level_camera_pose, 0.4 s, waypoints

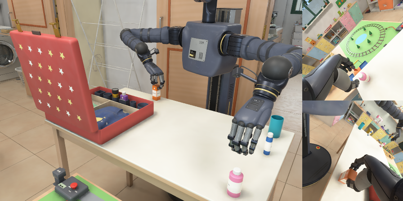R 31 452 1293, 0 100 0, 70 0 -72, 30, tips 15 23 124, 24 68 126, 6 69 126, -10 40 61, -21 40 56. L 245 370 577, 0 100 0, 75 0 66, 35, tips 15 -22 124, 21 -72 125, 4 -72 125, -13 -72 121, -28 -74 109. Base. Camera 533, 0 38 92, 100 0 0
R508613573500600500570500428030t500500500i500500500m500500500r500500500l500500500 L561593394500600500575500566035t500500500i500500500m500500500r500500500l500500500 B500500500

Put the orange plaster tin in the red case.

R507604573500600500569499428015t501509499i499495499m500498499r500501497l500501497 Li500499500l500501500
